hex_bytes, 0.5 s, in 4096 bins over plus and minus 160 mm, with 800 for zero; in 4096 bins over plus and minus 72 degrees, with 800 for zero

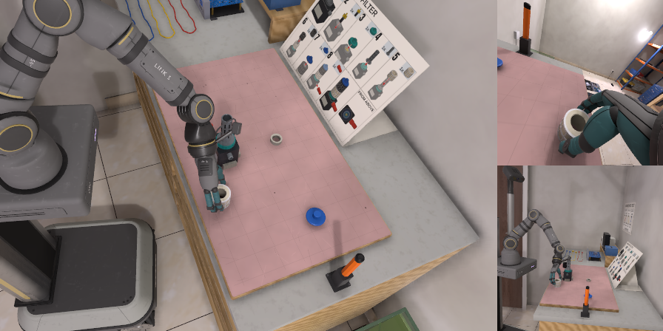R 7 808 438, 32 95 -3, -9 0 -100, 57, tips 13 4 105, 17 74 105, 4 73 105. Camera 856, 8 84 54, 100 -9 0

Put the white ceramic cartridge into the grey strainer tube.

7FB8068018008008007888028688007FF7998088017BA801
